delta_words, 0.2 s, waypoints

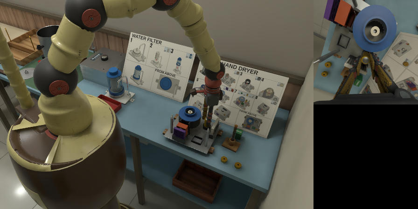R 227 885 879, 1 100 0, -1 0 100, 26. Base. Camera 969, -1 67 74, 100 2 0

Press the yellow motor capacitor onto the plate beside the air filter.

R down 12 tipaway 0 close 9 B500501500
